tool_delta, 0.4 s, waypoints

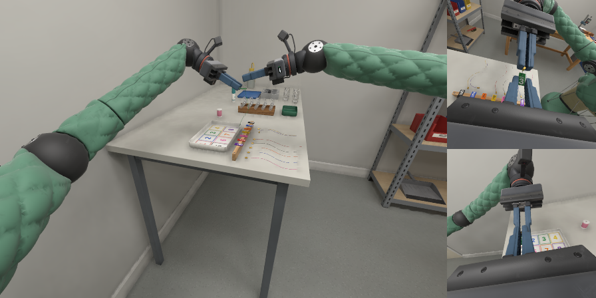R 75 95 682, -93 30 22, 23 0 97, 5. L 46 123 689, 81 47 -34, -35 -7 -93, 14. Camera 344, 0 47 88, 100 0 0

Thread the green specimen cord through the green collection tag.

R500500500500499500501 L515499490502500504496
